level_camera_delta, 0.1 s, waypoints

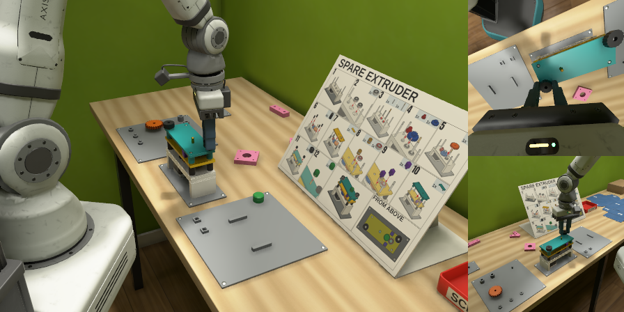R -53 441 876, 0 100 1, -20 -1 98, 24. Base. Camera 568, 0 48 88, 100 0 0

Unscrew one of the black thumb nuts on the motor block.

R500500500499468500495
